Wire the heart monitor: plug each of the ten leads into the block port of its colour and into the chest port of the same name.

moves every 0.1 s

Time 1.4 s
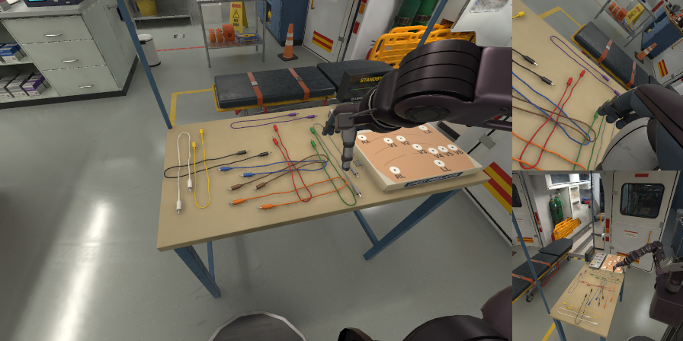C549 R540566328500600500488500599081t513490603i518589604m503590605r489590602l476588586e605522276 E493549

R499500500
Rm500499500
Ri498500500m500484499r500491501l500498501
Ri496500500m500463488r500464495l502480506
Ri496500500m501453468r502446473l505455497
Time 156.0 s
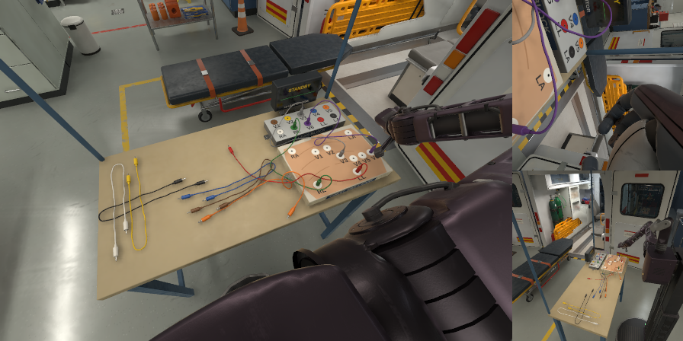C557 R602613365562575521469500595015t514520591i514559591m506537562r492534555l482533551e599529292 E472557

B482444529
B483445528
B484447527
B484452525
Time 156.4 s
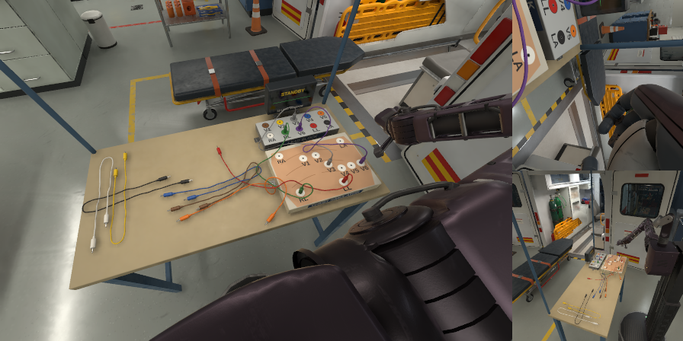C557 R602613365562575521469500595015t514520591i514559591m506537562r492534555l482533551e598528292 E472557

B486458522
B488464519
B491472514
B493481510
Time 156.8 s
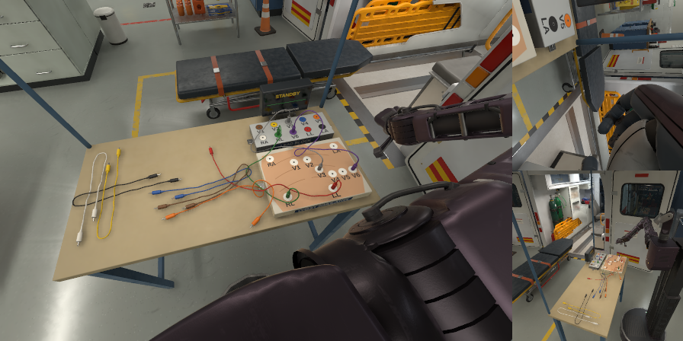C557 R601613365562576521469500595015t514520591i514559591m506537562r492534555l482533551e599528292 E472557

B496489506
hold
hold
hold
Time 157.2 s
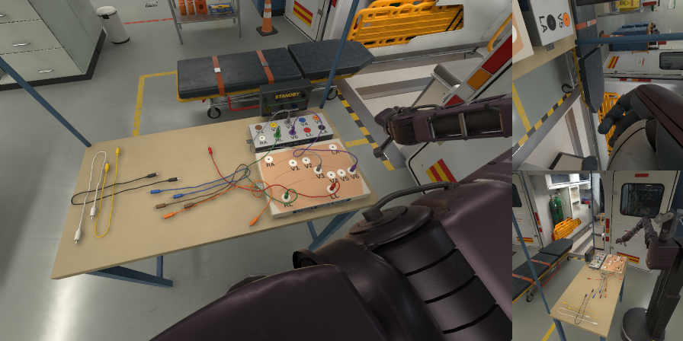C557 R602613365562575521469500595015t514520591i514559591m506537562r492534555l482533551e601528293 E472557

hold
hold
hold
hold
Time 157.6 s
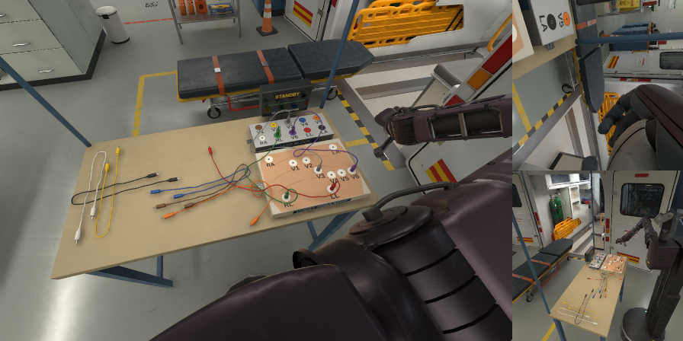C557 R602613365562575521469500595015t514520591i514559591m506537562r492534555l482533551e601528293 E472557

hold
R486499492498497504500t500496500i500504500
R471499484495494509500
R454499474492490515500
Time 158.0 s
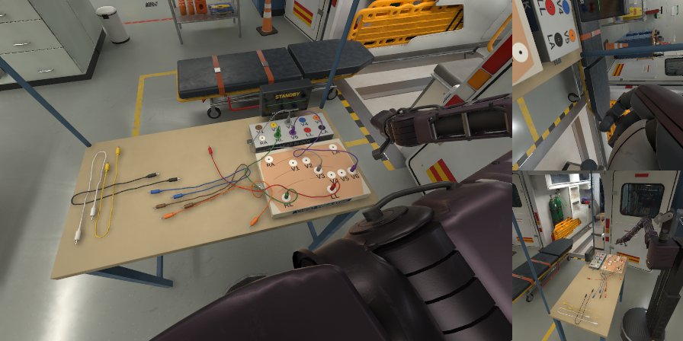C557 R595613361555581521464501593020t514517591i514562591m506537562r492534555l482533551e601526292 E472557

R441499468489487519500
R435500465488486521500
R433501464488485521500
R433503464487485522500
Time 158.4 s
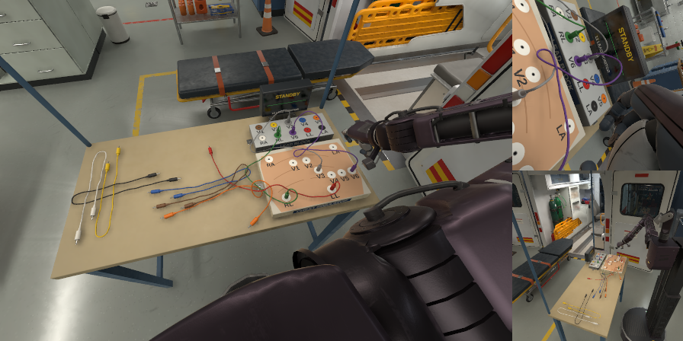C557 R570614348528595515447503584021t514516591i514563591m506537562r492534555l482533551e601521289 E472557

R433505465487486521500
R434510466486486520500
R434514466486486518500
R435519466485487517500
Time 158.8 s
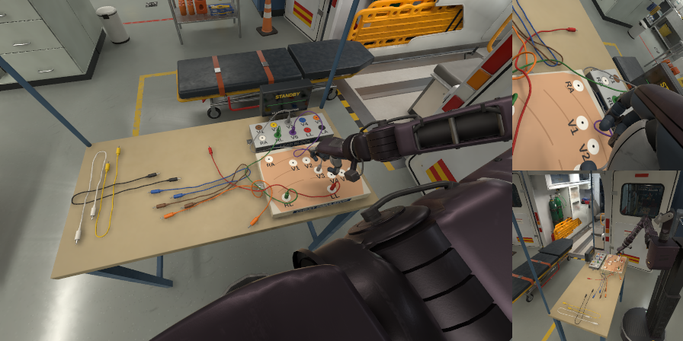C557 R544618334502600500431502573021t514516591i514563591m506537562r492534555l482533551e600525293 E472557

R435523467484487515500
R438525469484488514500
R440527470485488514500
R448530474485489513500e503597487
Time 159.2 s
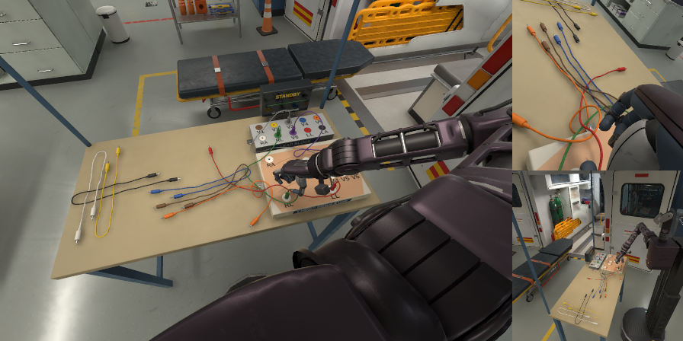C557 R520628321486597478420502560021t514516591i514563591m506537562r492534555l482533551e599545301 E472557

R455534476483488513500e494600480
R460538480482487513500
R466542484483487511500
R475537489486489509500
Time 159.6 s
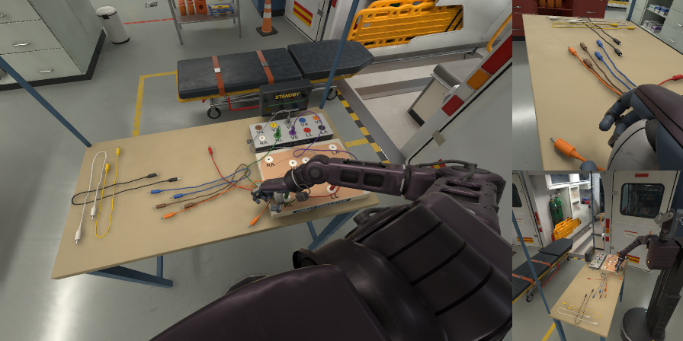C557 R506643313477585453411501546021t514516591i514563591m506537562r492534555l482533551e593580295 E472557

R484526493490492507500
R492514496495496504500
hold
hold
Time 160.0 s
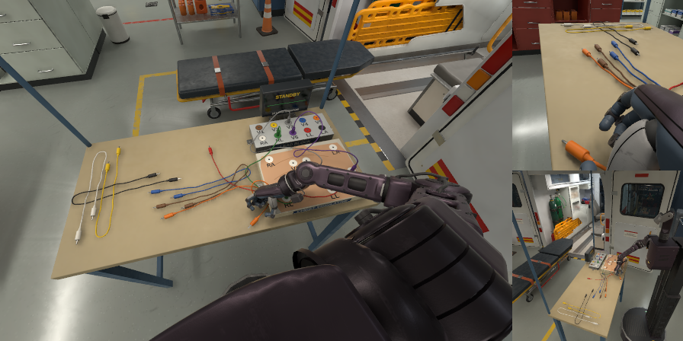C557 R503648312475581447409500541021t514516591i514563591m506537562r492534555l482533551e587589294 E472557

hold
R500491499507504495500
R499484497513507492500
R493482491515508492500
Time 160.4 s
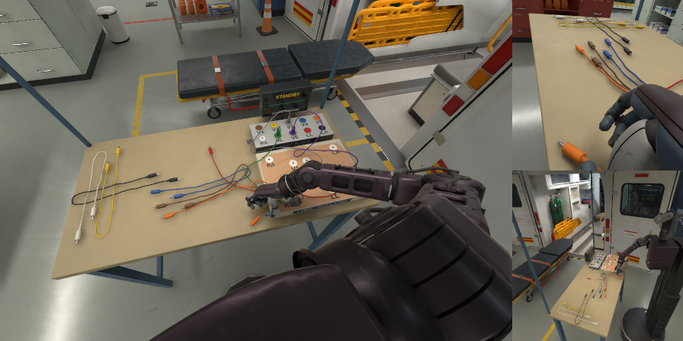C557 R503645311478588457411501547021t514516591i514563591m506537562r492534555l482533551e590585295 E472557

R486490486513507494500
R485504487509505496500
R488517491
R495522496
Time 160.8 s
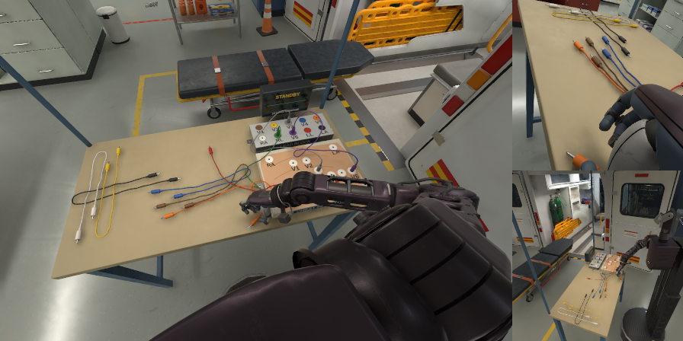C557 R499647307480592467414500551021t514516591i514563591m506537562r492534555l482533551e589589292 E472557

R498520500
R500512501
hold
R500501500
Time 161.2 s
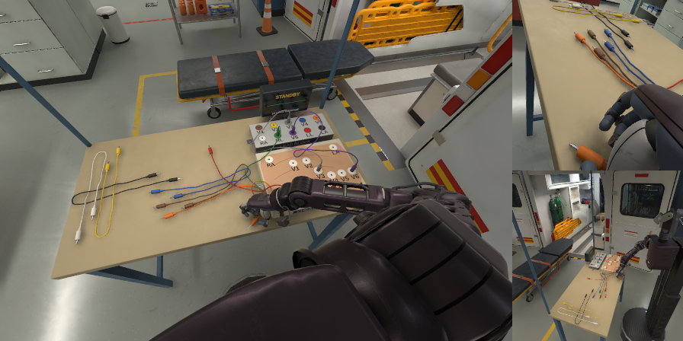C557 R499651308480592467414500551021t514516591i514563591m506537562r492534555l482533551e588592291 E472557

hold
hold
R500506501t500505500i500495500
R501512501
R501516501i500495500
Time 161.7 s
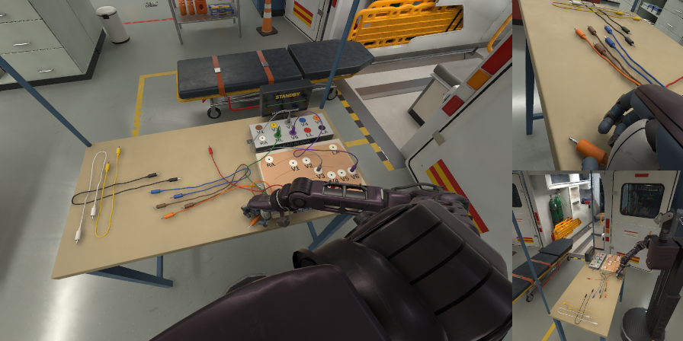C557 R499654308480592467414500551015t514520591i514558591m506537562r492534555l482533551e587592290 E472557

R500514501t500502500i500495500
R500509501t500502500i500495500
R499504500t500498500i501495500
Rt500496500i501495500
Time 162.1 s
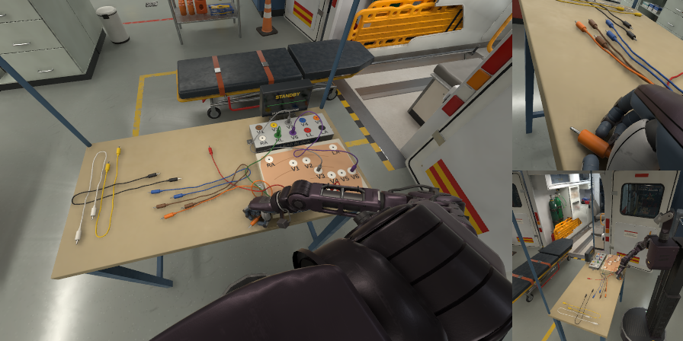C557 R499658308480592467414500551012t514521591i515553592m506537562r492534555l482533551e586593290 E472557

R499500499i501495500
Ri500495500
Ri500495500
Ri500495500
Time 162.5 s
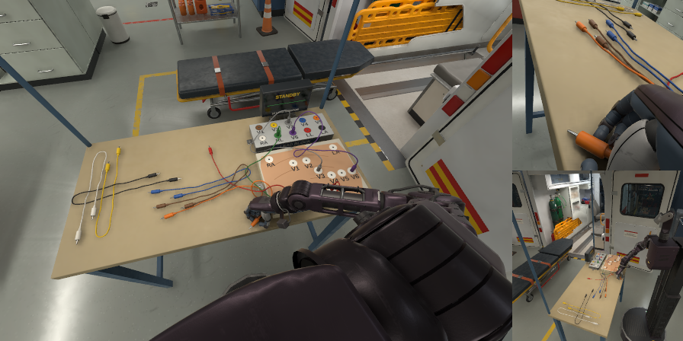C557 R499658308480592467414500551012t514518591i515547592m506537562r492534555l482533551e586594290 E472557

Ri501495500
Rt500502499i500499499l500500499
R498500499t500506499i500497498m500500498r500500499l500500498
Rt500505500i500498500m499500500r500499500l501500500
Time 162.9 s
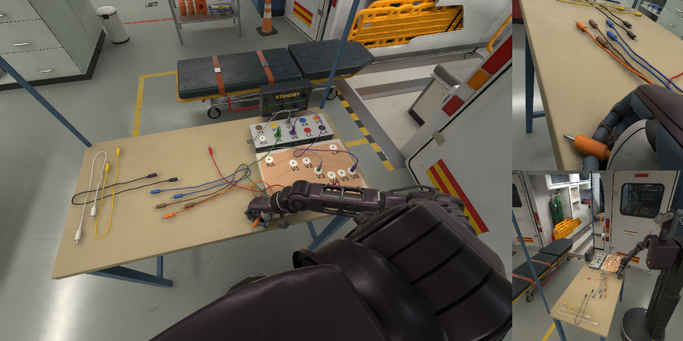C557 R499658308480592467414500551007t514521590i516544591m506537562r492534555l482533549e586594290 E472557

Ri500500501
Rt500502499i500498499
Rt500505498i501494497m500500498r500501498l500500498
Rt501507497i502492495r500500497
